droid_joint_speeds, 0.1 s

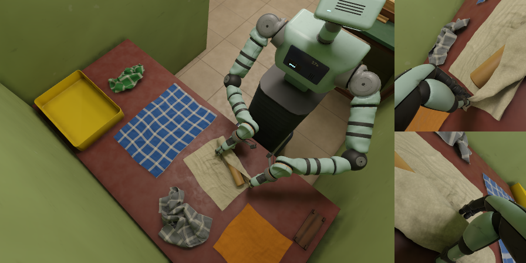R joints 45 10 -46 83 36 -114 116, 524 -40 30, 0 0 -100, 91 -43 0, 78, tips 13 -6 105, 18 85 105, 4 84 105. L joints 51 45 -52 89 60 -65 53, 575 164 66, 1 0 -100, -94 33 -1, 0, tips 11 -37 104, 18 -40 105, 3 -36 104. Torso joints 265. Base. Camera 927 111 1178, -30 -27 -91, -68 73 1

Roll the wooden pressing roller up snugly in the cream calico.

[0.00, 0.00, 0.00, 0.00, 0.00, 0.00, 0.00, 0.04, 0.000, 0.000, 0.000, 0.000, 0.000, 0.000, 0.000, 0.000, 0.000, 0.00, 0.08, 0.05, 0.31, -0.01, -0.33, 0.40, 1.00, 0.000, 0.000, 0.000, 0.000, 0.000, 0.000, 0.000, 0.000, 0.000, 0.000, 0.000, 0.000, 0.00]
